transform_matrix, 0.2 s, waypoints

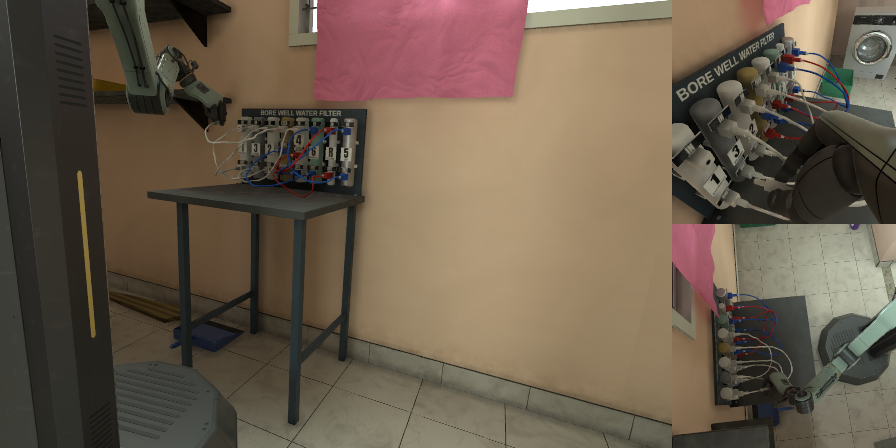R 738 163 980, 58 9 -81, -9 -98 -17, 1, tips 20 41 148, 22 68 150, 8 54 76, -13 52 68. Base. Camera -565 -648 887, 95 23 -20, 24 -97 5
matrix: 0.808 -0.088 0.583 0.738 -0.170 -0.982 0.087 0.163 0.564 -0.170 -0.808 0.980; gripper: 0.001; thumb: 0.020 0.041 0.148; index: 0.022 0.068 0.150; middle: 0.008 0.054 0.076; ring: -0.013 0.052 0.068
base: 0.000 0.000 0.000

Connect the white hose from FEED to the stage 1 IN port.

matrix: 0.810 -0.166 0.562 0.804 -0.234 -0.971 0.049 0.152 0.537 -0.171 -0.826 0.971; gripper: 0.000; thumb: 0.024 0.060 0.142; index: 0.025 0.049 0.143; middle: 0.008 0.053 0.076
